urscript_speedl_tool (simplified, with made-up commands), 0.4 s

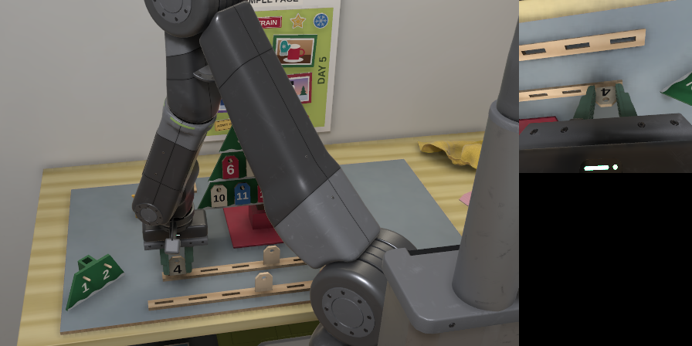R -140 797 950, -3 99 15, -99 0 -16, 30. Base. Camera 838, 1 53 85, 100 -1 0

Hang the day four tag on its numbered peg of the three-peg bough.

speedl(in_tool([-0.044, -0.074, -0.140, 0.00, 0.01, -0.02]), a=5)
rq_move(255)
set_base([0.000, 0.000, 0.000])
